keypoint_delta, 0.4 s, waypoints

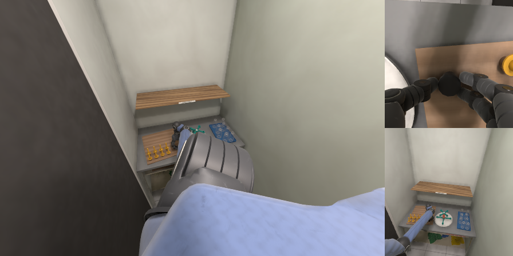R -136 937 888, 0 100 1, -96 0 -28, 33, tips 0 -29 177, 15 27 178, -15 25 178. Base. Head -77 38. Camera 1759, 0 62 78, 100 0 0

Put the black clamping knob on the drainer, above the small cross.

R501495500481499495518499506t500524491i500482495m500484494 B500500500 E500500
